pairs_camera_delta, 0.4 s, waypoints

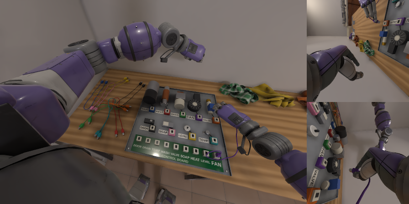R 323 27 513, 18 -34 92, -82 -57 -5, 3, tips 16 34 124, 16 57 126, 7 45 63, -10 43 56. L 210 -220 530, 36 -14 92, -88 -37 28, 12, tips 15 -27 124, 15 -66 125, 7 -44 75, -10 -41 66. Base. Head 28 52. Camera 1406, 0 -61 -79

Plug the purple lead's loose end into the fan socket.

R: position x=-36 y=+17 z=+34 rotation rx=-9.9 ry=+6.4 rz=-23.0 grip=-3 thumb thumb_x=+1 thumb_y=+13 thumb_z=-4 index index_x=+2 index_y=-13 index_z=-4 middle middle_x=+0 middle_y=+0 middle_z=+0 ring ring_x=+0 ring_y=+0 ring_z=+1 | L: position x=+0 y=+0 z=+0 grip=-1 thumb thumb_x=+0 thumb_y=+0 thumb_z=+0 index index_x=+0 index_y=+0 index_z=+0 middle middle_x=+0 middle_y=+0 middle_z=+0 ring ring_x=+0 ring_y=+0 ring_z=+0 | base forward=+0 left=+0 turn_left=+0.0
